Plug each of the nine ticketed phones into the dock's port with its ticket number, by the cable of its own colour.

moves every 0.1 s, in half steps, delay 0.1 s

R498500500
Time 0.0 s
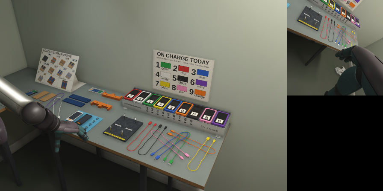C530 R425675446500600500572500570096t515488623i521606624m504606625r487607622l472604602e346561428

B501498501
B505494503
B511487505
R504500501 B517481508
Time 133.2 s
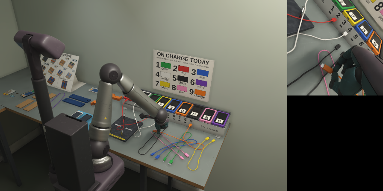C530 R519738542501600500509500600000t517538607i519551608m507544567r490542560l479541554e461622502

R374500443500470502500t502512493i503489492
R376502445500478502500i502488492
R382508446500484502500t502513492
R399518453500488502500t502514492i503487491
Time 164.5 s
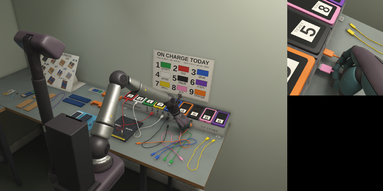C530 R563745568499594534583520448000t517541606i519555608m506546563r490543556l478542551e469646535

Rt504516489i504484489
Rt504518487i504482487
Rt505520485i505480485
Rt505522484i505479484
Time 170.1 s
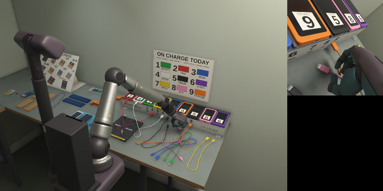C530 R557743563500600500600500504006t517532607i518562608m507544574r490540566l479539559e465639529

hold
hold
hold
R521498494
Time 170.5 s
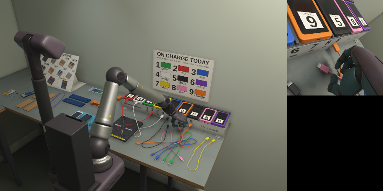C530 R557743563500600500600500510006t517532607i518562608m507544574r490540566l479539559e466638527

R543498485
R569498480
R578498475
R571498478
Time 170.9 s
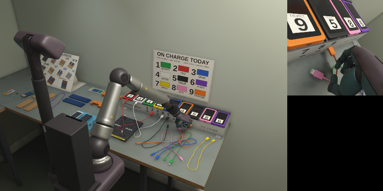C530 R566743561500600500600500510006t517532607i518562608m507544574r490540566l479539559e473639526

R556498482
R534498490
R515498495
hold
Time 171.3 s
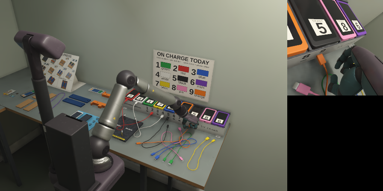C530 R574743558500600500600500509006t517532607i518562608m507544574r490540566l479539559e479641524

hold
R470500507498498498500
R443500514496494499500
R423510521496492499500
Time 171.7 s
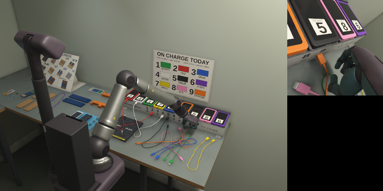C530 R570743559500600499599500511006t517532607i518562608m507544574r490540566l479539559e476640525

R427518519496494499500
R449534513496496499500
R475542506
R492540501
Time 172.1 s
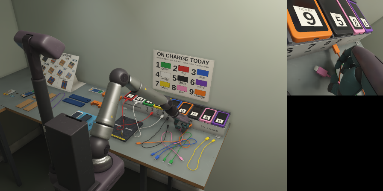C530 R561747562501600497599500514006t517532607i518562608m507544574r490540566l479539559e470640528

R500530498
hold
Ri500499500
R498502498
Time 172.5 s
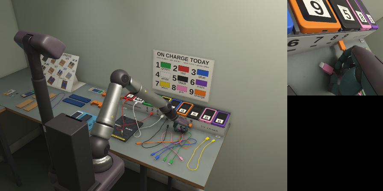C530 R561751562501600497599500514006t517532607i518562608m507544574r490540566l479539559e471643531

Rt500504500i500495500
hold
Rt500504500i501495500
Ri501495500
